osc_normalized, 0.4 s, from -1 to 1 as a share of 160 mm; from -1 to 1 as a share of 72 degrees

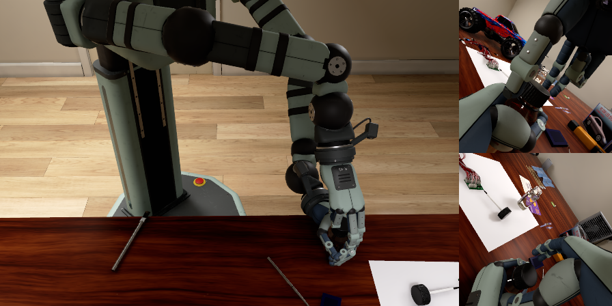R 646 -92 88, 0 0 -100, 82 -57 0, 67, tips 13 2 104, 20 80 106, 5 82 106, -8 33 56. L 664 -127 42, 43 -90 -10, -90 -43 0, 0, tips 14 -37 97, 17 -41 103, 4 -34 98, -10 -36 99. Camera 844 -570 659, -54 54 -65, 71 70 -1

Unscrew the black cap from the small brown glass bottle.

[0.000, 0.000, -0.034, 0.000, 0.000, 0.000, -0.29, 0.000, 0.044, 0.000, 0.000, -0.034, 0.000, 0.000, -0.038, 0.000, 0.000, 0.000, 0.000, 0.000, 0.000, 0.000, 0.000, 0.000, 0.000, 1.00, 0.000, 0.000, 0.000, 0.000, 0.000, 0.000, 0.000, 0.000, 0.000, 0.000, 0.000, 0.000]
